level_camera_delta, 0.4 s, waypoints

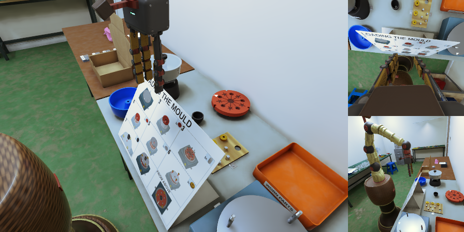R -54 254 399, 0 100 0, 64 0 -77, 50. Base. Camera 613, 1 69 73, 100 -1 0

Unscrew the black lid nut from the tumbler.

R501500500 B565404513
